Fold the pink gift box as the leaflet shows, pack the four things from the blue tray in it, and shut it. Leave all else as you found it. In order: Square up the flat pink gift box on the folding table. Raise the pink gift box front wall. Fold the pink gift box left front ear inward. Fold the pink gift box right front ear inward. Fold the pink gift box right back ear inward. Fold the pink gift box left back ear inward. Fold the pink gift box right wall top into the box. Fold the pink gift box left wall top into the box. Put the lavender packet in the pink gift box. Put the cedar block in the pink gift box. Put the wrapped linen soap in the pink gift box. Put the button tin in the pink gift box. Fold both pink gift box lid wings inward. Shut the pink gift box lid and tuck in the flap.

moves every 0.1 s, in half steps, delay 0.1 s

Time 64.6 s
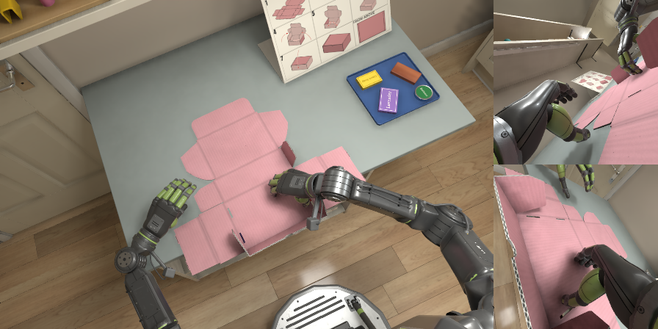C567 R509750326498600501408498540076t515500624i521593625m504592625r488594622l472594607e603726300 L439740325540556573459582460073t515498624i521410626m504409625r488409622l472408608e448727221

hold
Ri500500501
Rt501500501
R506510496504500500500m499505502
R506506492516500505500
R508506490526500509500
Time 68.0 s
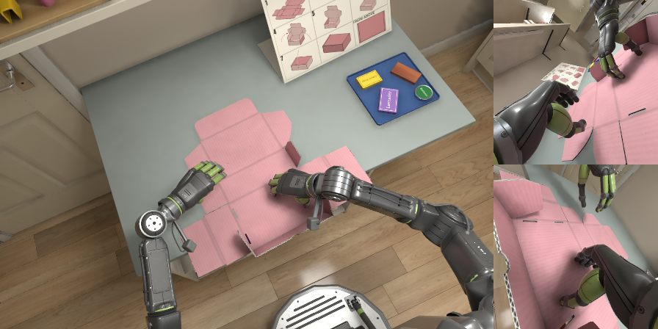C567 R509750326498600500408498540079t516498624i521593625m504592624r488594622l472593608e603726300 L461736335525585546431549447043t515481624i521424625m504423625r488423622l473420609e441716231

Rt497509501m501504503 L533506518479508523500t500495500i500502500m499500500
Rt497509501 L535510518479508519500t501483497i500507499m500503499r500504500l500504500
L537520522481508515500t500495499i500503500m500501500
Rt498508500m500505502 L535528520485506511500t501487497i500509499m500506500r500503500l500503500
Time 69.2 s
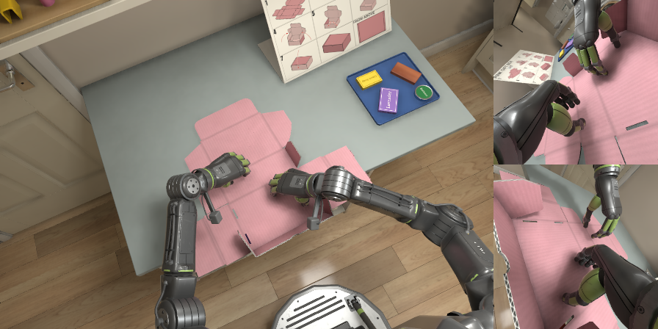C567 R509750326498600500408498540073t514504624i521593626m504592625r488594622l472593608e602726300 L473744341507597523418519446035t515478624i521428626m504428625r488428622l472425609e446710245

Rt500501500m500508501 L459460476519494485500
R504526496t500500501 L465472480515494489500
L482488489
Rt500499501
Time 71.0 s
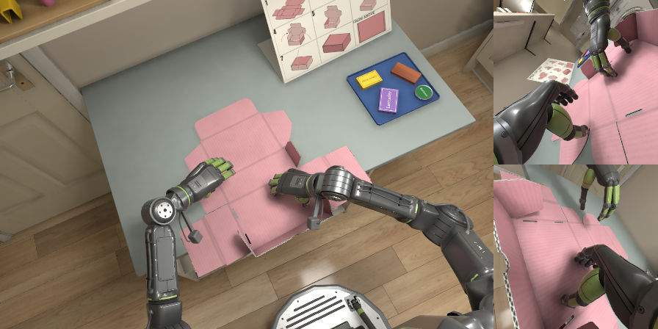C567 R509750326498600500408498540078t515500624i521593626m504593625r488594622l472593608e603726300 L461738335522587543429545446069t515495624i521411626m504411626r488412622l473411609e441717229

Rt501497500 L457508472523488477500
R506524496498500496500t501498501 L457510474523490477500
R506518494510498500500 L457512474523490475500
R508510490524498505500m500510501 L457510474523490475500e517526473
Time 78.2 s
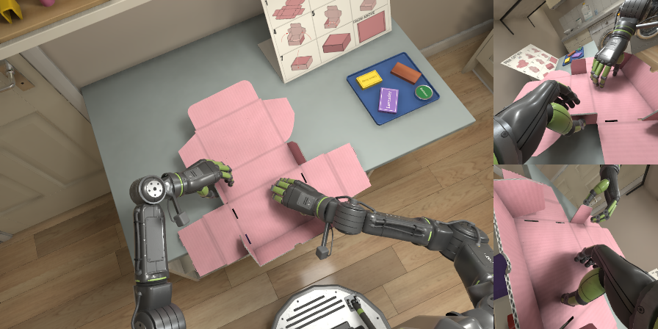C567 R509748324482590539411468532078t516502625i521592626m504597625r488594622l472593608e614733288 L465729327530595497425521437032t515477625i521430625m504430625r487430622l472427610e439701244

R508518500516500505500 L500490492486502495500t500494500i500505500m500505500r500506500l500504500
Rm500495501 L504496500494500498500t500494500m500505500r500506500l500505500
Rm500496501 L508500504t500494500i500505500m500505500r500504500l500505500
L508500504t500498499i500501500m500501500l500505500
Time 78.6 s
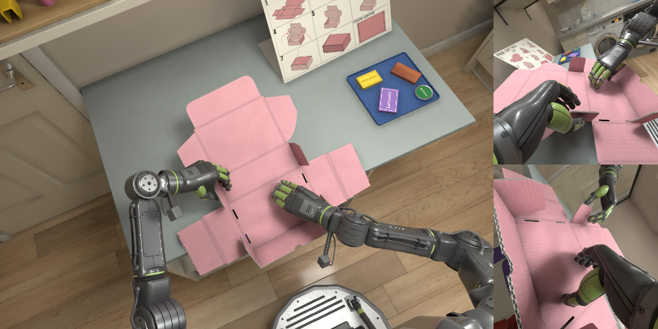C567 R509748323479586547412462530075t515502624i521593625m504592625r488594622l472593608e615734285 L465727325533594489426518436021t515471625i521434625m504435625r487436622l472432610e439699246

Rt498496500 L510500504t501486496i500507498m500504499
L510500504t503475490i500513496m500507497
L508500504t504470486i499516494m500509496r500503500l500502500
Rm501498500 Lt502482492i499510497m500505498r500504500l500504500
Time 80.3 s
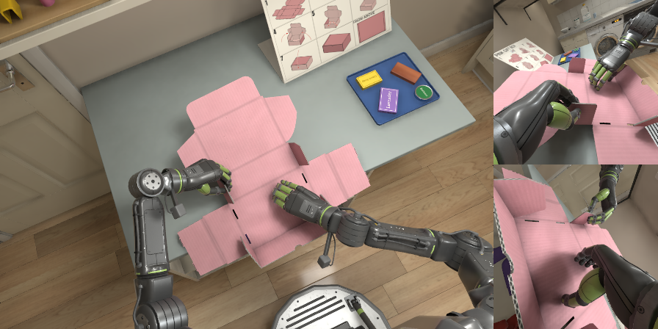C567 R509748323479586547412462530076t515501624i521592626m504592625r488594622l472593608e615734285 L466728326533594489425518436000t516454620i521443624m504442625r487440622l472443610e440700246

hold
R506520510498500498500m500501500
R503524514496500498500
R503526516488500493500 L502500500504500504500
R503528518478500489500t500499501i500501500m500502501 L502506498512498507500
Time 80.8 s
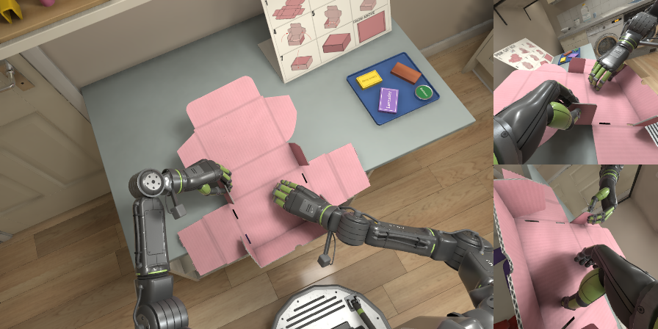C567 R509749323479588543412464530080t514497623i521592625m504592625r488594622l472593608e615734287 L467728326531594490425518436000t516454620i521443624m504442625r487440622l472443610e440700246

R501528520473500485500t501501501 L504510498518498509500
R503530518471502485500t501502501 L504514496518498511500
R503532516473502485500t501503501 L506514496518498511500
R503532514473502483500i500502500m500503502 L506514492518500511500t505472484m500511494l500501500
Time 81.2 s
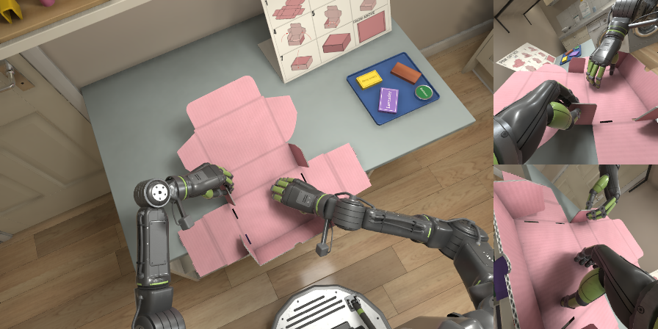C567 R509749324486595526409477535080t514497624i521592626m504592624r488594622l472593608e611730294 L467731325524597503424521438000t515454620i521443624m504442625r487440622l472443610e438704239

R503534512471502483500t501504501 L506516492518500511500
R505534512471502485500t501505500 L506516490518498511500
R506534510471500485500t501506500m499504502 L508518490518498511500
R506536506471500483500t501507500 L509518488518500511500
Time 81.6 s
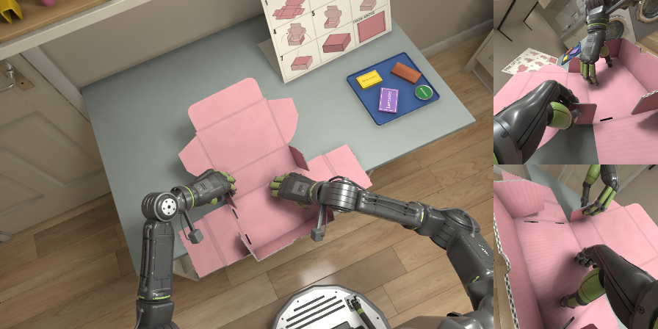C567 R509750325494600507408492538081t515497624i521593626m505592625r488594622l472593608e605726299 L468735324516597515423522440000t515454620i521443624m503442625r487440622l472444610e436708232

R506534504479502487500 L511514486522500511500
Rt501508501i500499500m498504502 L513510483525500513500
Rt500508501m498505502 L515508481529500515500
L515510481529500515500e491514443
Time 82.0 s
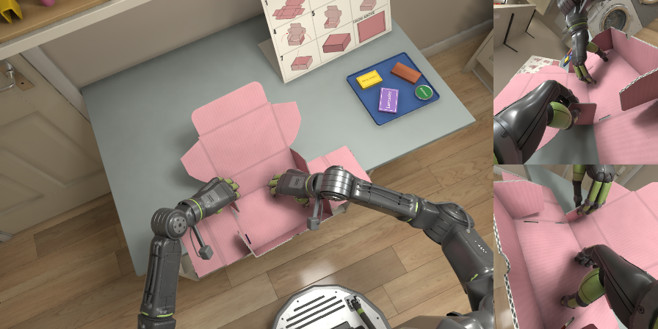C567 R508750326498600500408498539078t515499624i521593626m505592625r488594622l472593608e603725301 L470737321507594533420525445000t515454620i521443624m503442625r487440622l472444610e435712223

Rt501508501 L515512481529500515500
L515514481529500517500
Rt501508501m498505503 L515516483529500517500
L513518487529500515500t505474484i499522489m501512494
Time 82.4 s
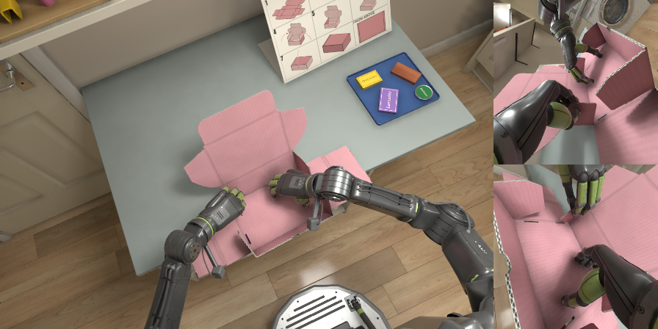C567 R509750325498600500408498539078t514500624i521593625m504593625r488594622l472593608e603725301 L472739318496585553417527451000t516454620i521443624m503442625r487441622l472444610e434715212

Rt501508501 L513518489529500515500
Rt502509501m498505502 L513520489529500515500
L512516493514494511500
L508510500492486506500
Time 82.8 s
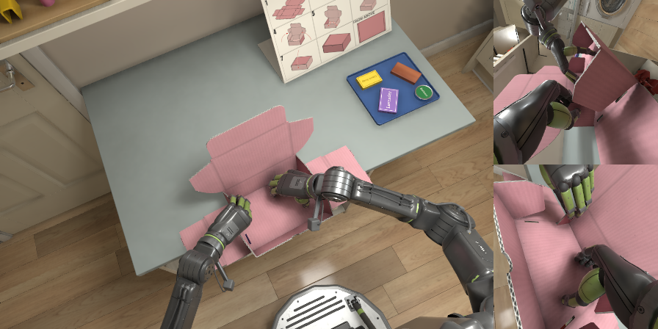C567 R509750325498600500408498539077t514500624i521593626m504593625r488594622l472593608e603725301 L475741316487573567415527454000t516453620i519442624m503443624r487441622l472444610e436719204

Rm498505502 L506504508478480501500
L504504508474478499500t505474485i500524488r500503499
L504506508474478499500
L506508508474478499500
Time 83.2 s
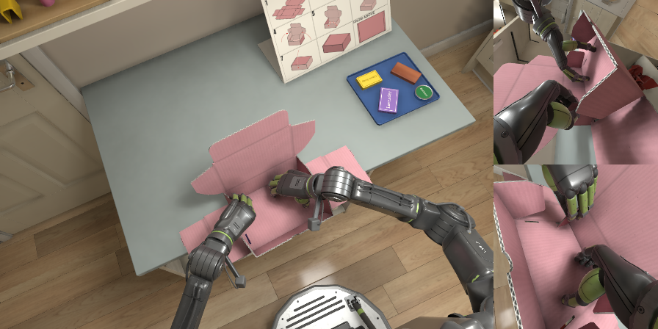C567 R509750325498600500408498538077t514501624i521593626m504593625r488594622l472593608e603725301 L476741316478583552423518439000t516454620i521443624m503443624r487442621l472444610e440722211

L506508508472476501500
L506510508472476501500
Rt503509501 L504514506480484499500
Rm497504502 L502520502488494497500
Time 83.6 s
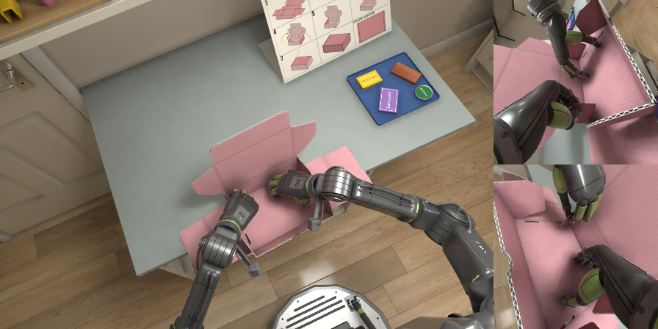C567 R509750325498600500408498538077t515501624i521593626m504593625r488594622l472593608e603725301 L477741317471589534433507426000t516454621i522443624m503443624r487443621l472444610e444723220

L498524500
L496528502
Rt503508501 L496526502r500500501
Lm501509496r501503499
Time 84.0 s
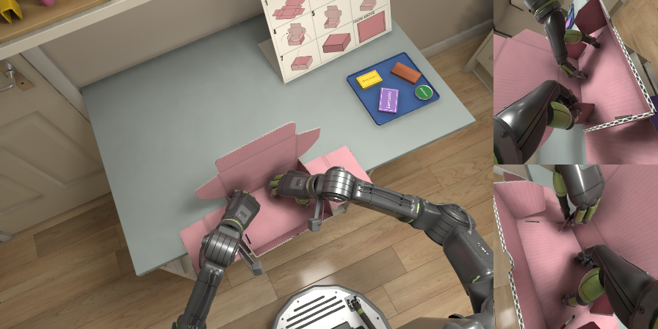C567 R509750325498600500408498538077t514502624i521593626m504594626r488594622l472593608e603725301 L477743317472590534434507426000t517454621i522443624m503444623r487444621l472444610e444724220

Rt504507501m498503501
Rm498502501 Lr500504498
hold
R504528502t503508500i500496500m499497501r500496500l500496501 Lt502473484r500502500
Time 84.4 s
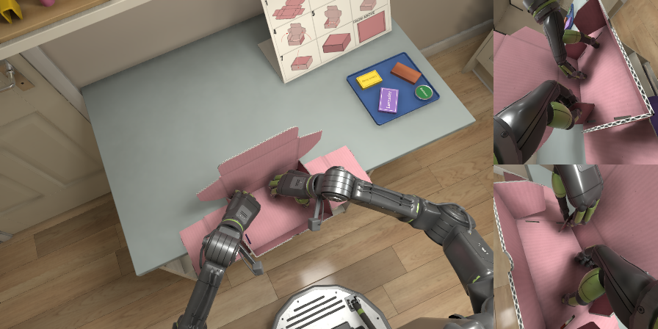C567 R509750325498600500408498538077t514501625i521593626m504594625r488594622l472593608e603725301 L478743317472590533434507426000t518454621i522443624m504444623r487446620l472444610e444724220

R506500500t501505500m500495500
R506464498498502498500i500496500r500496500
R500428498502502508500t499501500i500497500r500497500
R494408496507502518500t500505500 Lt501474485r500503499
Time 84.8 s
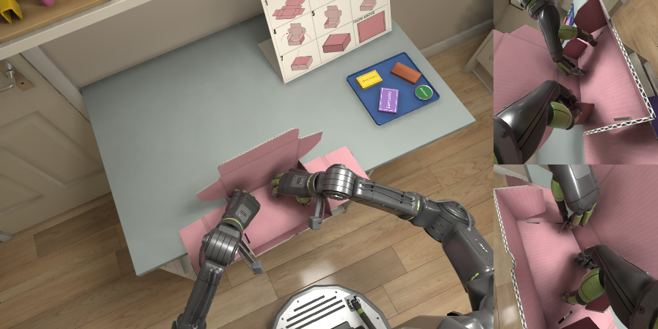C567 R510742325497600500408497539067t515506625i521588626m504589625r488589622l473586610e603723303 L477743317472590533434507426000t518454621i522443624m504445623r488446621l472444609e444724220

R494416494513504525500t501523498i500489500m500495500
R492428494517506529500t500506500i500496500m500497500
R490438494515506531500t499493500i500502500m500499500l499503499
R490444496515504531500
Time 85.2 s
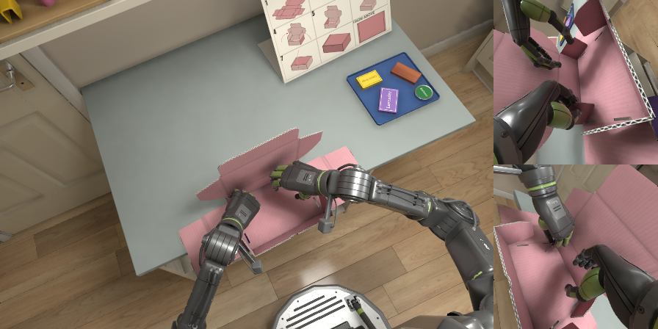C567 R507726324476597510413474541055t515515625i521583626m504586625r488588622l473586610e606724302 L477743317472590533434507426000t518454621i522443624m504445623r487447621l472444609e444724220

R490446498517504531500
R488448497517504529500
R475462519509502520500 Lt500474485i498525487m501507497r501503499
R462484542
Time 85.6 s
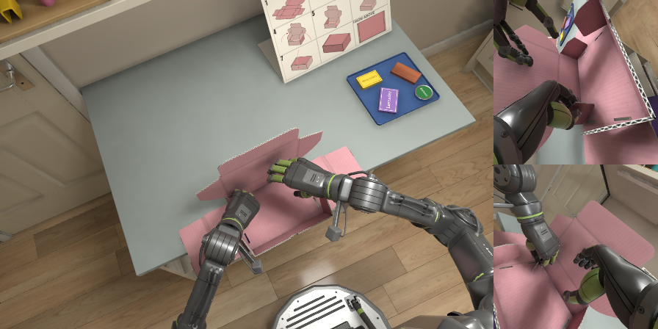C567 R504715325458588520421453539063t515508624i521586626m504587625r488588622l473585610e607726299 L477743317472590533434507426000t517454621i521443624m504445623r487446621l472444609e444724220

R455498556 L494518500
R457504558l500503499
R463512554l499504499
R474518547l499505498
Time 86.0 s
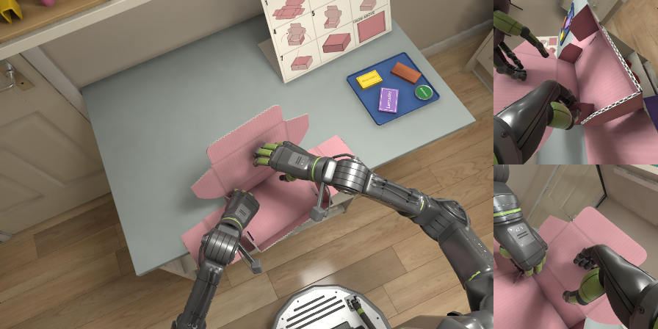C567 R495716337457588520421453539064t515508624i521586626m504587625r488587622l474585610e599723303 L477743317472590533434507425000t517454621i520443624m504444623r488447621l472444609e444724220

R516512507
R562496463
R587488438l499503499
R589486436l499503499
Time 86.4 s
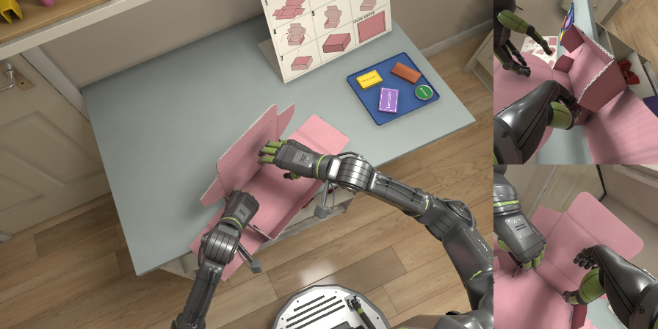C567 R504716333457588521421453539064t515508624i521586626m504587625r488587622l473586610e609724300 L477743318472590533434507425000t517454621i520442624m504444623r488447621l472444609e444724220

R594496466500486498500
R600506503500470496500
R605508523498462496500
R607508529498462498500
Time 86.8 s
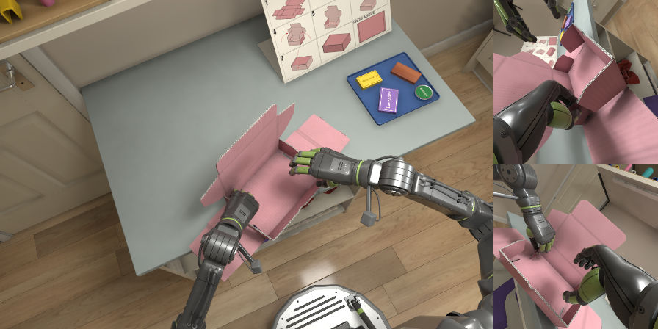C567 R525717331456589513415454525064t515507624i521586626m504587625r488587622l473586610e633715298 L477743318472590533434507425000t517454621i520443624m504444623r488447621l472444609e444724220

R607508529498462498500
R603510523500464500500 Lt500474485i499526486m500507497
R598524511504470506500e552486456
R592544496505480512500e549504438
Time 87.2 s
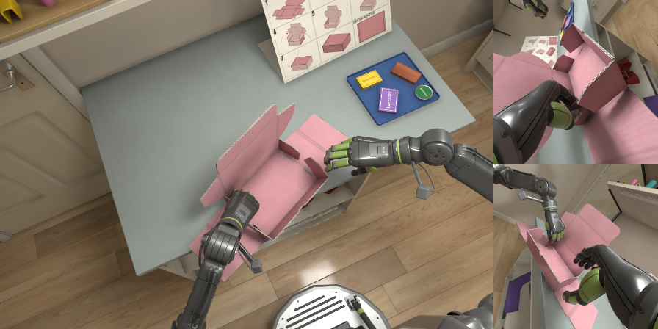C567 R548721336453588503412453502064t515507624i521586626m504587625r488587622l473586610e650705292 L477743318472590533434507425000t516454621i521443624m504444623r488447621l472444609e444724220

R575562479509492518500e550508424
R558572469511502523500e540522412
R548580462511508525500
R548588458513512529500
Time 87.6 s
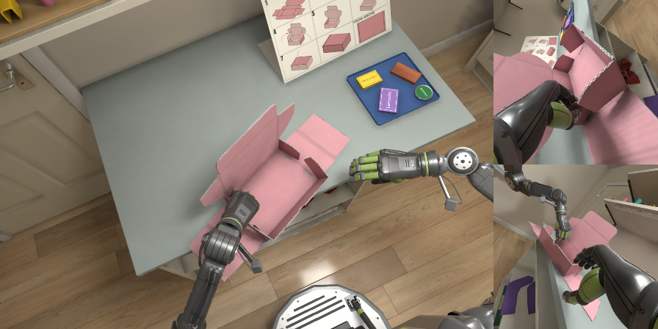C567 R561735330439579509421439498064t515507624i521586626m504587625r488587622l473586610e658711273 L477743318471590533434507425000t516454621i521443624m504444623r488447621l472444609e444724220

R548594456515514531500
R548596456515514531500
R538600466513514529500e438570407
R523608483511514527500e428562447
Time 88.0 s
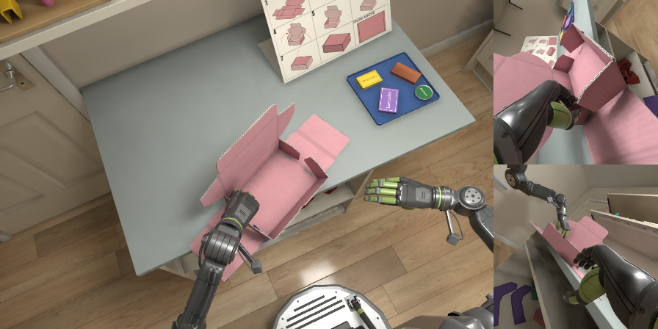C567 R571755323424561524437422499064t515507624i521586626m504587625r488587622l473586610e649728247 L477743317471590533434507425000t516454621i521443624m504444623r488447621l472444609e444724220

R504608504511512525500e418560490
R485604523509508520500e413554530
R479578525505506512500e432536541 L498516498496500500500
R485536513502502504500
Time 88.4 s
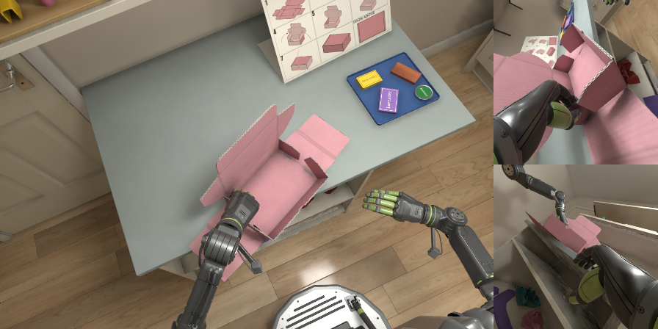C567 R570775326418546534451413498064t515507624i521586626m504587625r488587622l473586610e631739250 L477743317471590533434507425000t516454621i521443624m504444623r488447621l472444609e444724220

R496508504 Lt499475486i499526485m501506498
R500500500500500498500
hold
hold
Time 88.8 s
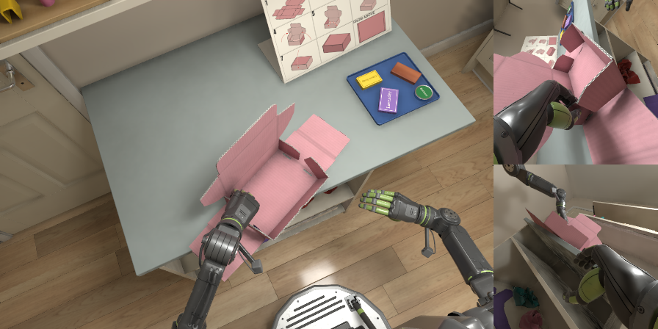C567 R569777327418546534451413498064t515507624i521586626m504587625r488587622l473586610e631739251 L477743317471590533434506425000t516454621i520443624m504444624r488446621l472444609e444724220

hold
hold
R500498500
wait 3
R496454492495492488500 L498522498
R493410484489486475500 L498528498
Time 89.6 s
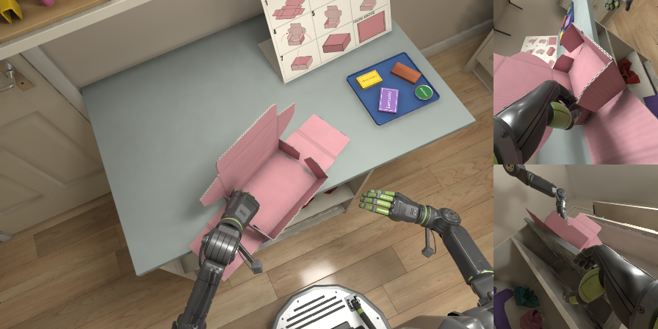C567 R569776326418547533450414498064t515507624i521586626m504587625r488587622l473586610e631739251 L477743318471590533434507425000t516454621i520443624m504444624r488446621l472444609e444724220

R487392479487484471500e594440496
R481394485487484471500 Lt505471481i500520491m500508495r500504498
R468398499487486469500
R455402510488488467500
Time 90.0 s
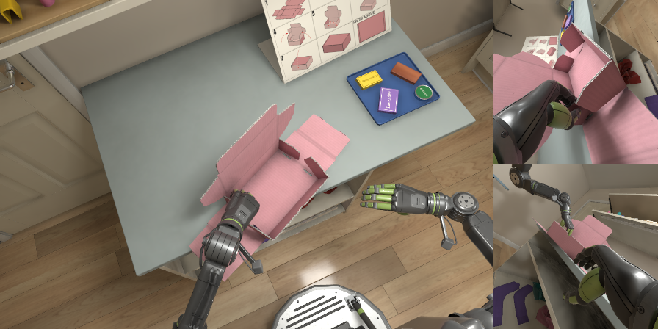C567 R566751322430569517430429499064t515507624i521586626m504587625r488587622l473586610e653724254 L477744318471589534434507425000t516453620i522442625m504444623r487446621l472444609e444724220

R449404518490490467500e551410609 L498526496
R445408519489492469500e530404622
R439412519489494471500e501428612
R433414517489498473500e468472595
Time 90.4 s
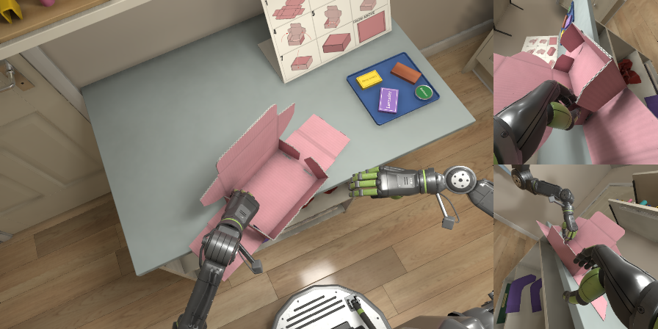C567 R556733325448585507415448498064t515507625i521586626m504587625r488587622l473586610e659705279 L477744318471589534434507425000t516453620i522441625m503444623r487446621l472444609e444724220

R425420513491506480500e448502580
R416428506495510488500
R410440500496514496500
R406448496498518502500
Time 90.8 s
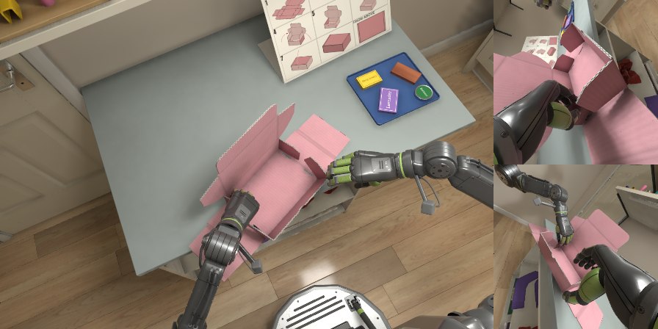C567 R539718326458591505410458505064t515507624i521586626m504587625r488587622l473586610e646707295 L477744318471589534434507425000t516453620i522441625m503444623r487446621l472444609e444724220

R404450492498518504500
R404450492498518504500
R404452492500520504500
R404452492500520504500
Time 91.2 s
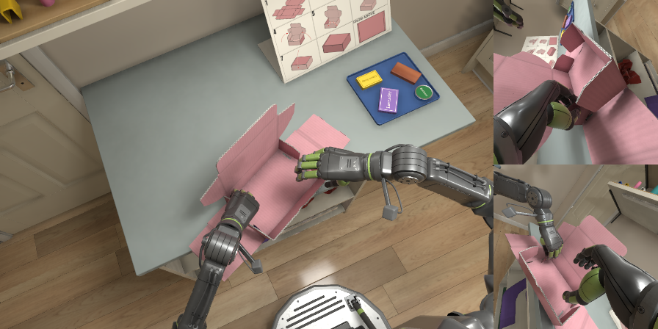C567 R518707324457590510412456517064t515507624i521586626m504587625r488587622l473586610e625712306 L477744318471590534434507425000t516453620i522441625m503444623r487446621l472444609e444724220

R406452492500520504500
R404452492500518504500
R406452492500518506500
R408454496500518504500
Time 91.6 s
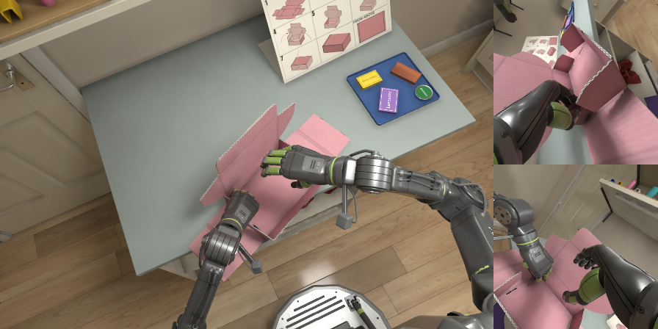C567 R498697322456589516416454529064t515507624i521586626m504587625r488587622l473586610e600711312 L477744318471590534434507425000t516453620i522441625m503444623r487446621l472444609e444724220

R423470516500512502500
R438486541
R445494554
R447496554
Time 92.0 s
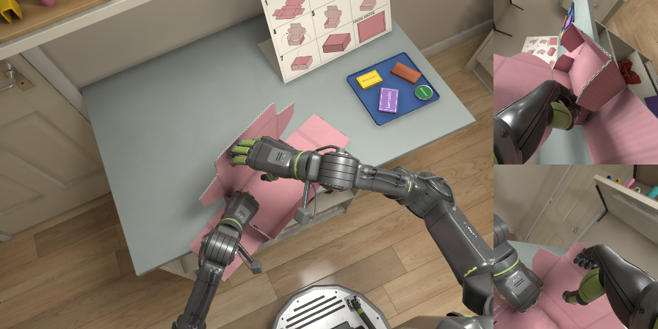C567 R483692329457588518418453534064t515507624i521586626m504587625r488587622l473586610e585706314 L477744318471590534434507425000t516453620i522441625m503444623r487446621l472444609e444724220

R446504552
R446514552500500502500e474472509
R448520552e476470509
R450524552r500502499
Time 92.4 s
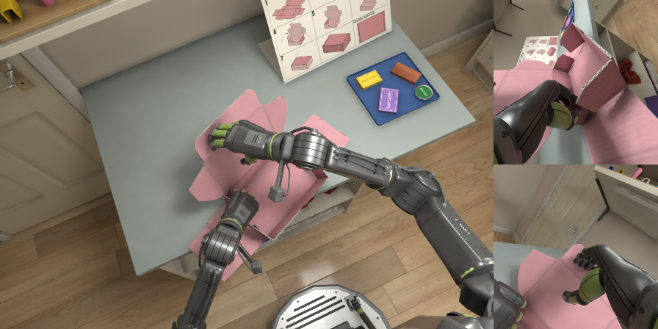C567 R471695340456588517418453534064t515507625i521586626m504587625r488585622l473586610e578701316 L477744318471590534434507425000t516453620i522441625m503444623r487446621l472444609e444724220

R450532548
R454542542r499503500
R456546540r499504500
R460542538
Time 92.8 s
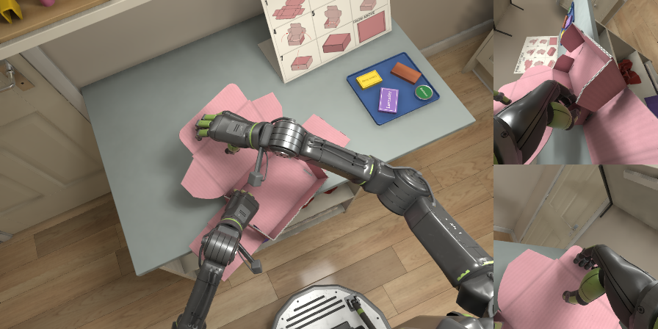C567 R460703349456588517418453534064t515507624i521586626m504587625r487587621l473586610e569699314 L477744318471590534434507425000t516453620i522441625m503444623r487446621l472444609e444724220

R475526525
R496506506
R521478481r500499501
R542456462
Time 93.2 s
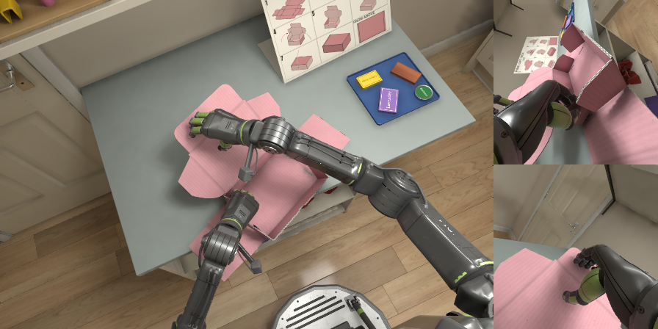C567 R458705351456588518419453534064t515507624i521586626m504586625r487589621l473586610e568699313 L477744318472590534434508425000t516453619i522441625m503444623r487446621l472444609e444724220

R552450454r500498500
R556452455
R560462455r501499500
R566470453
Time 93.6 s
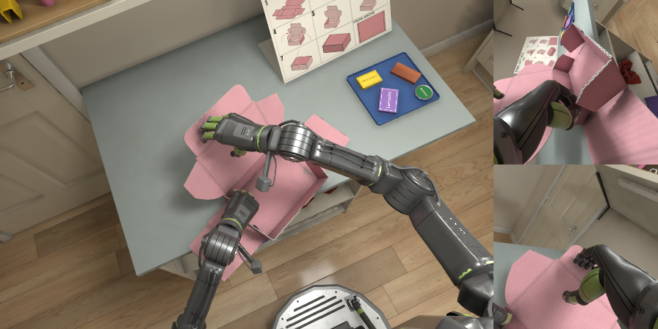C567 R470695341456588518419452534064t515507624i521586626m504587625r487587621l473586610e578701315 L477744318472590534434508425000t516453619i522441625m503444623r487446621l472444609e444724220

R568472453
R564474455
R541484472r499500500
R515492489
